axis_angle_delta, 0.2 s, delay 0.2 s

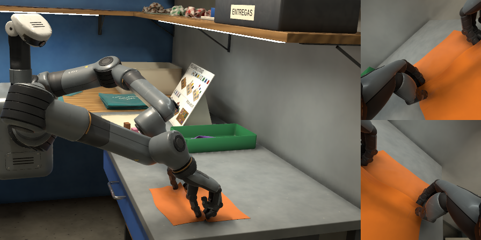R 486 -431 16, 0 0 -100, 100 -9 0, 4, tips 17 37 123, 24 57 124, 6 59 124, -13 40 65. L 497 -237 17, -1 0 -100, -100 9 1, 18, tips 17 -30 123, 25 -65 125, 6 -64 125, -13 -40 67. Base. Camera 20 -1466 549, 34 91 -24, 94 -34 5

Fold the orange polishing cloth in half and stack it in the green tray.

right position: 0.2 0.0 0.2; rotation: -0.31 0.95 -0.04 0.8; gripper: 3.1; thumb: -0.1 -1.9 0.2; index: 0.2 1.7 0.2; middle: 0.0 1.5 0.2; ring: 0.0 0.0 0.1
left position: 0.4 0.0 0.2; rotation: 0.23 0.97 0.00 1.0; gripper: 4.6; thumb: 0.0 1.5 0.0; index: 0.2 -1.7 -0.1; middle: 0.0 -1.9 0.0; ring: 0.0 0.0 0.0
base: 0.0 0.0 0.0
